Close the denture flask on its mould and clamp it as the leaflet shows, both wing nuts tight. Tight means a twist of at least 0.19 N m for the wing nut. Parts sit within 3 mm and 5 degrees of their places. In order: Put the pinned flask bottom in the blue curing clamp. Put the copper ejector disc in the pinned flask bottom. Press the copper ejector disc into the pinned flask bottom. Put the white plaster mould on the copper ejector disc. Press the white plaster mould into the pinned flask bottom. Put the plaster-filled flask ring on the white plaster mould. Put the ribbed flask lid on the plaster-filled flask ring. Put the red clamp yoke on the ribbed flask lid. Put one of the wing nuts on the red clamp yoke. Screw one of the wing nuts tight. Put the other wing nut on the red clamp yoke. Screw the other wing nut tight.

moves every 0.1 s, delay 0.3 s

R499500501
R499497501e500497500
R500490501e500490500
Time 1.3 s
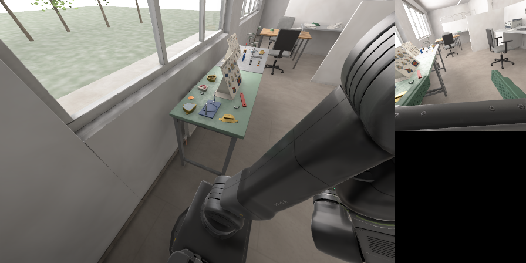C547 R611601306555507583582513445110e545509272

R500482501e500483500
R499478501e499479500
R499479501e501479499
R499485501e503483498
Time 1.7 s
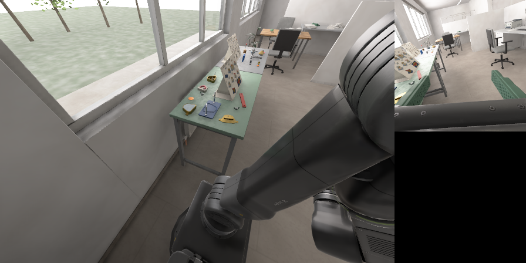C547 R611600306555507583582513445110e544509272

R500493500e503492499
hold
R499499501
hold
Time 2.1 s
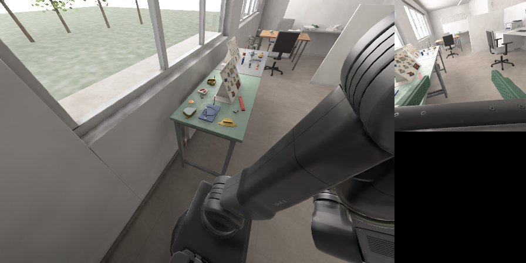C547 R611601306555507583582513444110e545510272

hold
hold
B501498502
B503495504
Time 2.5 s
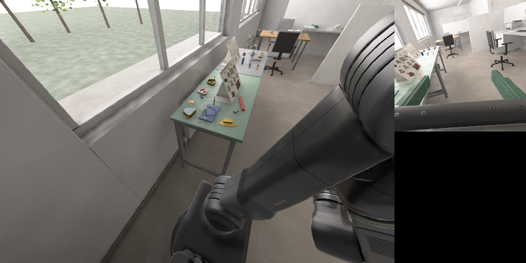C547 R611601306555507583582513444110e545509272

B505491507
B508488511
B510484514
B512481517
B515478520
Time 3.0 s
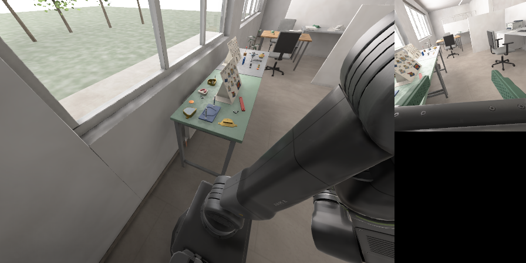C547 R611601306555507583582513444110e545509272

B517474524
B519471526
B521468529
B523465532
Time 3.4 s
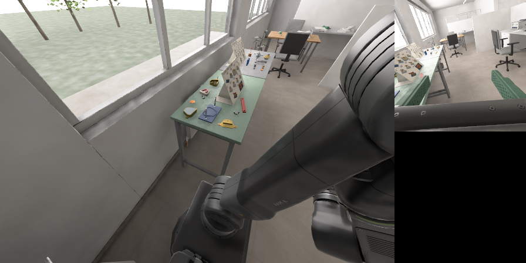C547 R611601306555507583582513444110e547509273

B525462535
B527459537
B529457539
B531454541
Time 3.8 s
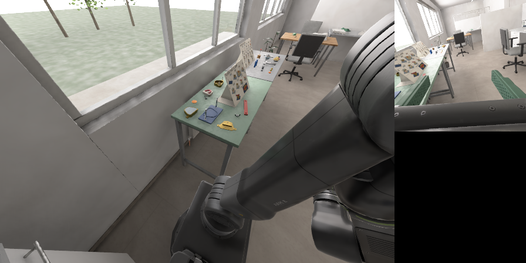C547 R611601306555507583582513444110e547509273

B533452544
B534450546
B535448548
B537445550
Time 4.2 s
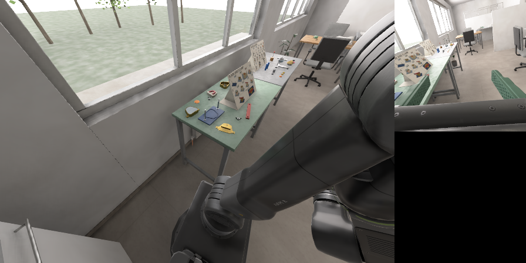C547 R611601306555507583582513444110e545509272

B538444551
B539443553
B541441554
B542440555
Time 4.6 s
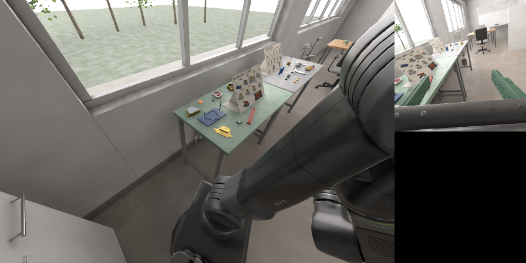C547 R611601306555507583582513444110e545509272

B542439556
B542438557
B543437558
B544437558
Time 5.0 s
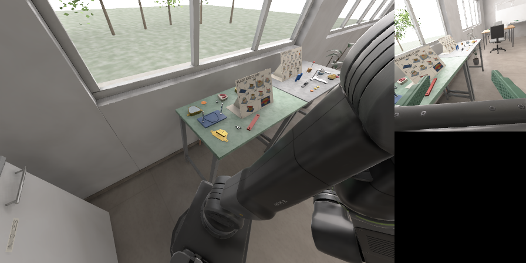C547 R611601306555507583582513444110e548509273

B544437558
B544437558
B544437558
B543437558
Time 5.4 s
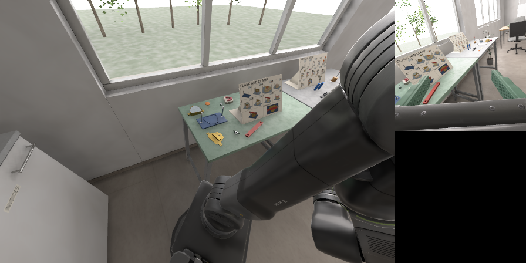C547 R611601306555507583582513445110e549509273

B543438557
B543439556
B542439556
B541440555
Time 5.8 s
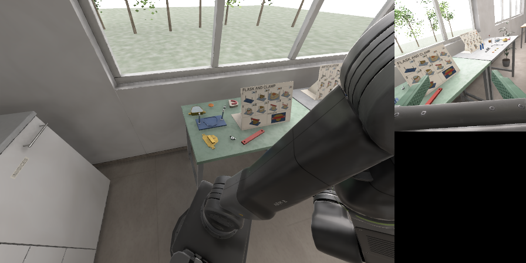C547 R611601306555507583582513445110e548509273

B540442554
B539443552
B538444551
B537446549
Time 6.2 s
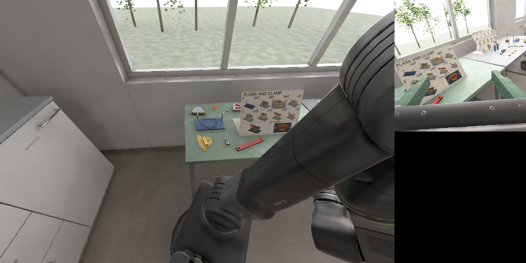C547 R611601306555507583582513445110e548509273

B535448548
B533451546
B532453543
B531455541
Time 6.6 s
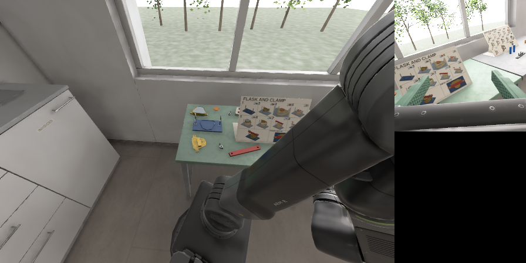C547 R610601306555507583582513445110e548509273

B529457539
B526460536
B524463533
B522466531
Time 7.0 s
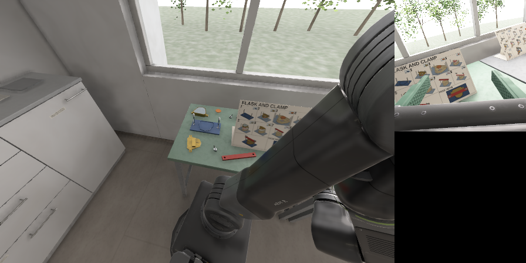C547 R610601306555507583582513445110e547509273

B521469529
B519472526
B516475522
B513478519
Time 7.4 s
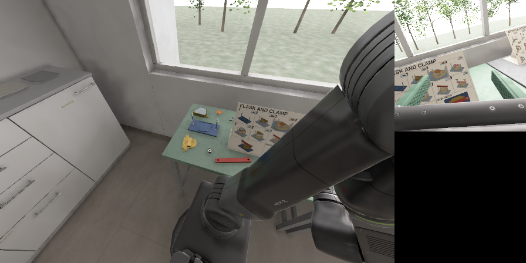C547 R610601306555507583582513445110e546509273

B511481516
B510485513
B508489510
B505493507
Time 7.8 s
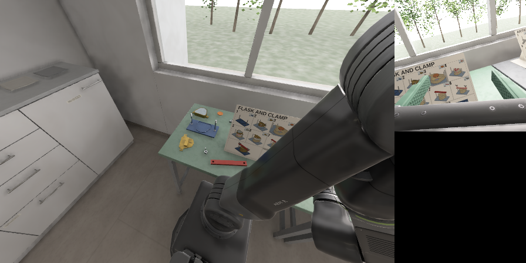C547 R610601306555507583582513445110e545509272

B502496504
hold
hold
hold
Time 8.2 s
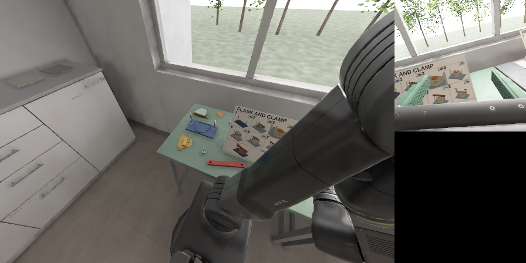C547 R610601306555507583582513445110e544509272

hold
R508496506498500500500
R517492513494500499500
R527489523490499499500
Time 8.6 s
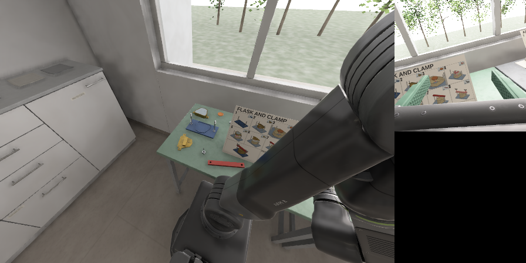C547 R611601306555507583582513445110e545509272

R533488530485499499500
R537488536481499499500
R536489539478499500500
R533491540475499500500
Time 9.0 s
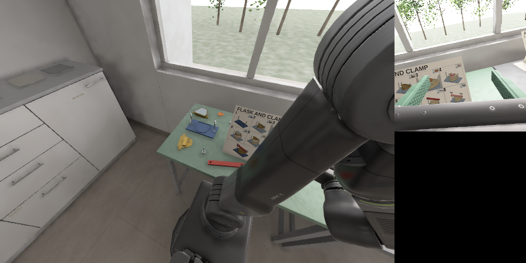C547 R622597315554518582583504444110e538508278

R530492540473498500500
R526494538474497500500
R523495535477497500500
R519497533478496500500
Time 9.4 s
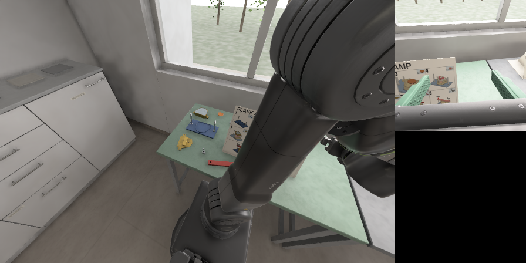C547 R636593331551546572585486449110e532507283

R516498535478495499500
R515500539477493499500
R514502544477490499500
R512506548477487498500
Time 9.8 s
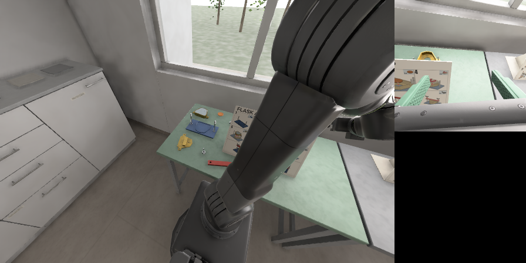C547 R645592346547568557588471462110e538508289

R510509551479485498500
R506513553483483496500
R502517553487481495500
R498522551491479493500
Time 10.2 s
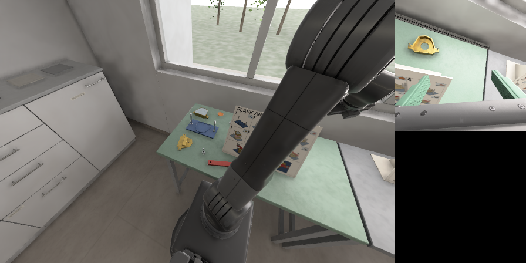C547 R650594366539583539592461491110e551513303

R496526549493478493500
R493531545494477493500
R492536541494476493500
R490541535492475495500
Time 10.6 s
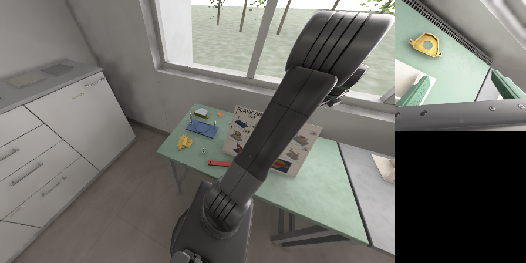C547 R651604389536586536585454525110e559520318

R489544530488475498500
R488547523484476501500
R489548517481477504500
R490548511480477507500
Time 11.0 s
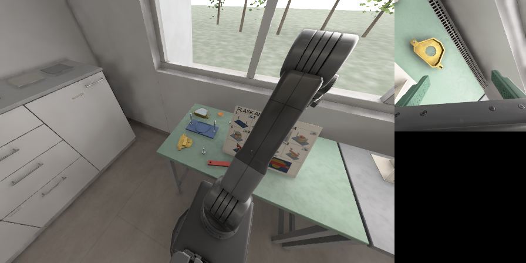C547 R647622405528589536567455560110e566529331

R491548507479478509500
R492547503481480510500
R493544501484484509500
R496535499491491506500
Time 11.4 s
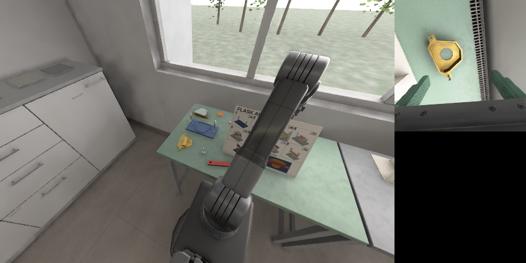C547 R644640410513598518547478586110e572540343

R498524499497497502500
R499511499
hold
R499500500
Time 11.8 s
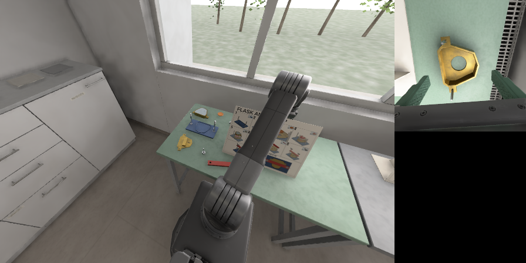C547 R642658411500600500530500595110e579559355

hold
R499501499
R500509499
R500520498
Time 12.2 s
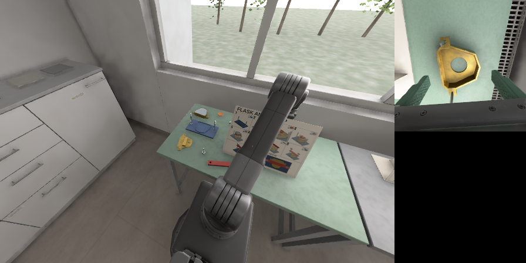C547 R642660411500600500530500595110e579560355

R500526499
R500526499
R499524499
R499519499
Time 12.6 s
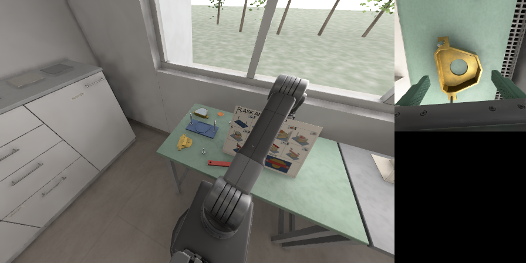C547 R642665411500600500530500595110e580562356

R499510499
R499502499
R499499499
R499499499500499500460
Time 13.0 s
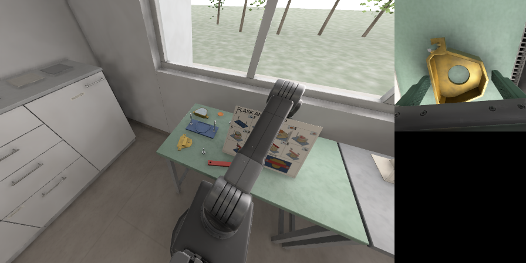C547 R642675410500600500530500595110e582568358

R499499500500499500460
R499499500500500500460
hold
hold
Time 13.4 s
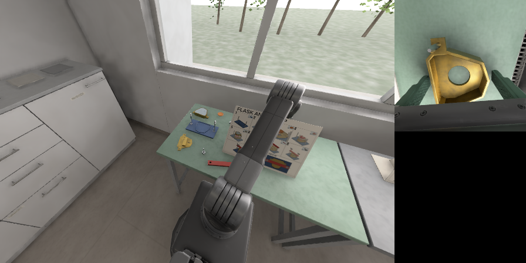C547 R642675410500600500529500596110e582568358

R499499499501500500460
R499499499501500500490
R499499499500500500490
R499499499500500500490
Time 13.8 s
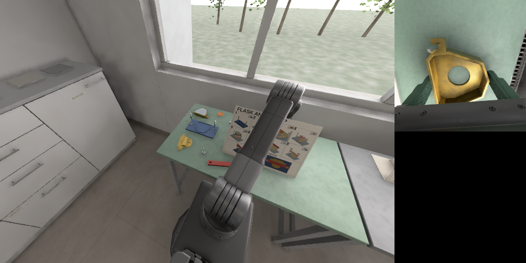C547 R642675411500600500530500596095e582568359

hold
hold
hold
hold
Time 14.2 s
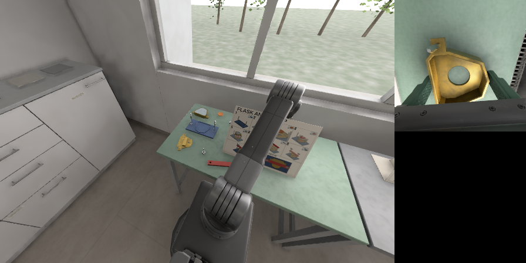C547 R642675410500600500530500596095e582568358

R499488502501498500500
R496476505501494499500
R489464516502488498500
R480460528503482497500
R473463539505478495500
R469470541507475494500
R465476541508474493500
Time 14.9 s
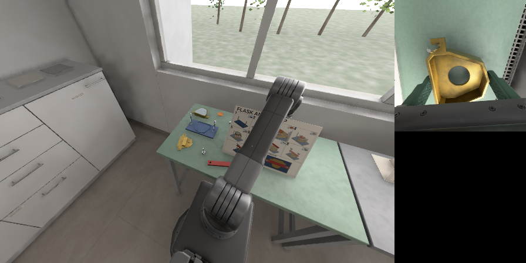C547 R639666415501600502517498599095e577562358

R463480539509473492500
R460482537509472491500
R459484534509471490500
R457485531509471489500
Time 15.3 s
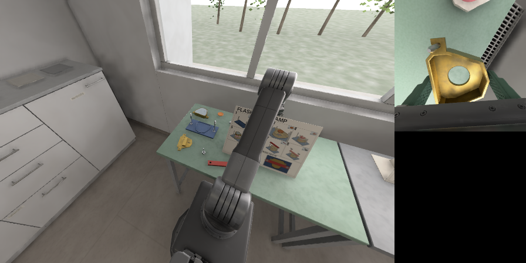C547 R626655433508599514479488597095e566555360

R454487528508470489500
R452489524506470489500
R450490521504470489500
R448492516502470489500
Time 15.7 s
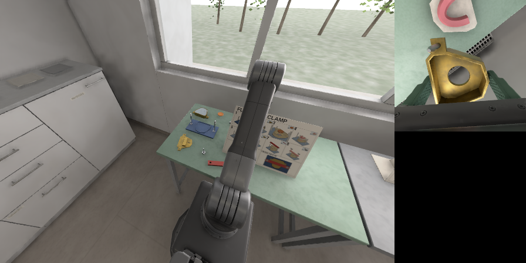C547 R608649448513594532438483576095e554549361

R447493511500470489500
R446496504497470490500
R446498500495469491500
R446499495493469492500
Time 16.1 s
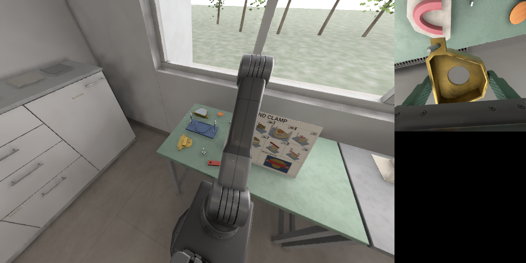C547 R586647456511590541409493540095e543545361

R447500490490470493500
R448502484489471493500
R449503480488471494500
R450505476488471495500
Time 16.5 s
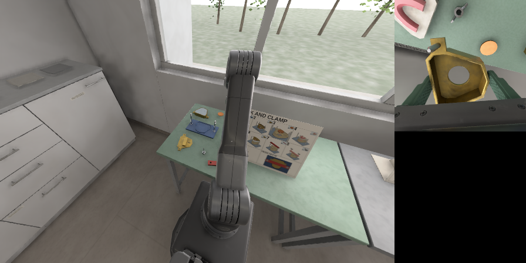C547 R563647456504593536400507495095e533543361

R451506474488471496500
R453508470489472496500
R454509466489473497500
R456511463491474498500
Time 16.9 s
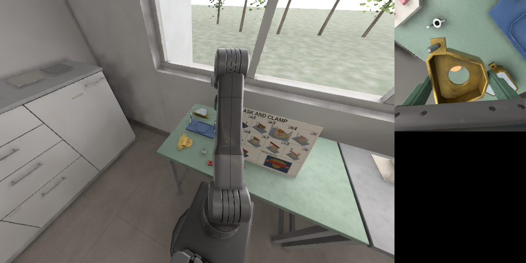C547 R541650448500598520413510451095e523542360

R458515463493476498500
R463520463495480499500
R469523467496484499500
R482522478498491500500
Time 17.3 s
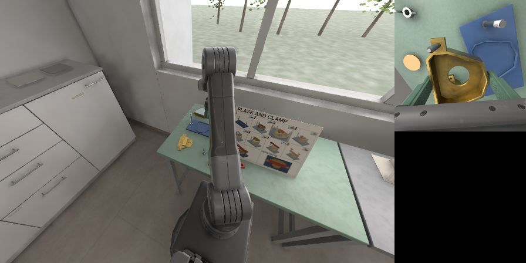C547 R521656434499600505440504420095e513540358

R492518489
R499510496
hold
hold
